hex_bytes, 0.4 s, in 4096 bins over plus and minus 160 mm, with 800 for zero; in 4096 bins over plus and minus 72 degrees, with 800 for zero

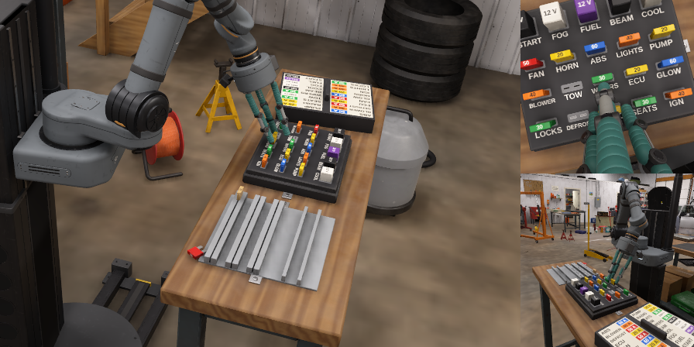R 134 853 1473, 44 89 -11, 22 -22 -95, 34. Base. Camera 927, 6 55 83, 99 -11 0

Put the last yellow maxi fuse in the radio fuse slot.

7D17E9864800800800CCF800800800
